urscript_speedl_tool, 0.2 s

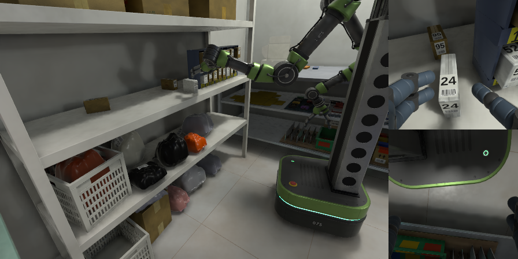R 827 589 1250, 0 100 0, -91 0 41, 126, tips 0 -75 146, 12 74 147, -12 74 147. L 8 183 1183, -58 46 67, 80 17 57, 45, tips 0 31 145, 12 -30 146, -12 -31 147. Base. Camera 1114, -2 41 91, 100 6 0

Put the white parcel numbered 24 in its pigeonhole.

speedl(in_tool([0.000, 0.000, 0.000, 0.00, 0.00, 0.00]), a=5) # right
rq_move(0) # right
set_thumb([0.000, 0.000, 0.000]) # right
set_index([0.000, 0.000, 0.000]) # right
set_middle([0.000, 0.000, 0.000]) # right
speedl(in_tool([-0.014, -0.024, 0.022, 0.00, -0.02, -0.44]), a=5) # left
rq_move(165) # left
set_thumb([0.000, 0.000, 0.000]) # left
set_index([0.000, 0.000, 0.000]) # left
set_middle([0.000, 0.000, 0.000]) # left
set_base([0.000, 0.000, 0.00])
